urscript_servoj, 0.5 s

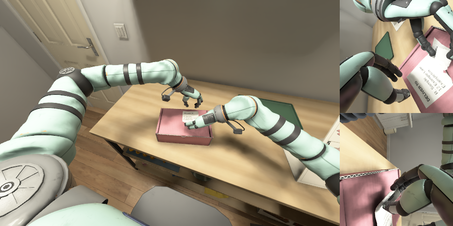R joints 62 36 -51 103 -99 66 81, 430 54 103, 31 49 -82, -68 71 16, 25, tips 13 21 105, 18 57 105, 4 61 105. L joints 81 60 -68 105 108 -56 -3, 511 81 135, 15 -1 -99, -24 97 -4, 26, tips 12 -20 104, 18 -59 106, 4 -58 105. Torso joints 240. Base. Head 21 42. Camera 139 30 512, 60 26 -76, 35 -93 -5
servoj([1.0870, 0.6309, -0.8910, 1.7905, -1.7238, 1.1485, 1.4161]) # right
rq_move(175) # right
set_thumb([0.013, 0.021, 0.105]) # right
set_index([0.018, 0.057, 0.105]) # right
set_middle([0.004, 0.061, 0.105]) # right
servoj([1.4221, 1.0429, -1.1946, 1.8299, 1.8814, -0.9808, -0.0495]) # left
rq_move(173) # left
set_thumb([0.012, -0.020, 0.104]) # left
set_index([0.018, -0.059, 0.106]) # left
set_middle([0.004, -0.058, 0.105]) # left
set_torso([0.240])
set_base([0.000, 0.000, 0.0000])
set_head([0.3627, 0.7383])

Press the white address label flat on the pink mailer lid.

servoj([1.0881, 0.6299, -0.8921, 1.7897, -1.7250, 1.1486, 1.4183]) # right
set_index([0.018, 0.058, 0.105]) # right
servoj([1.3706, 1.0323, -1.2069, 1.8399, 1.8142, -0.9383, -0.0554]) # left
rq_move(174) # left
set_thumb([0.012, -0.021, 0.104]) # left
set_base([0.000, 0.000, -0.0001])
